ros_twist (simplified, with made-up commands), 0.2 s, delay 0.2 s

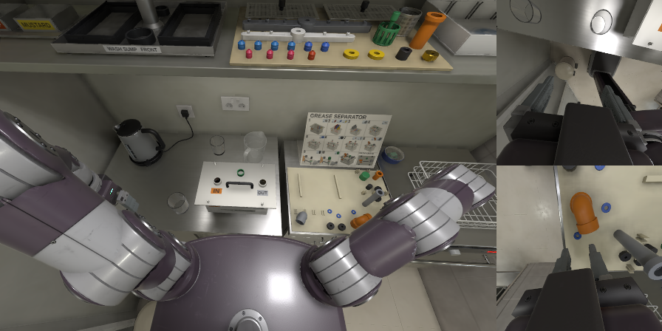R 299 -579 76, 0 1 -100, 99 15 0, 37. L 218 398 358, 1 0 -100, 0 -100 0, 94. Base. Camera 12 0 904, 56 2 -83, 3 -100 0

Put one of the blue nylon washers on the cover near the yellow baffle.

right_twist: {linear: {x: -0.012, y: 0.001, z: -0.045}, angular: {x: 0.00, y: 0.00, z: 0.00}}
right_gripper: {position: 0.037}
left_twist: {linear: {x: 0.000, y: 0.000, z: 0.000}, angular: {x: 0.00, y: 0.00, z: 0.00}}
left_gripper: {position: 0.094}
cmd_vel: {linear: {x: 0.000, y: 0.000}, angular: {z: 0.00}}
